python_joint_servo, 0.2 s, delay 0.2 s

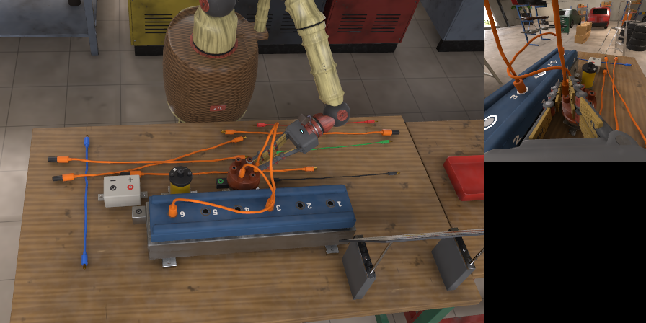R joints -28 19 52 68 -71 79 -41, 655 41 1006, 32 -88 -35, -94 -34 1, 15. Torso joints 217. Base. Camera 1589 -351 2262, -59 21 -78, 20 97 11
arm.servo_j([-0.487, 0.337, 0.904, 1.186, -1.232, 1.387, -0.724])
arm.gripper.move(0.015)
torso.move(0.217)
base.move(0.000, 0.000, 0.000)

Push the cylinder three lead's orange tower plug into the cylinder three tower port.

arm.servo_j([-0.484, 0.332, 0.916, 1.179, -1.233, 1.385, -0.724])
arm.gripper.move(0.000)
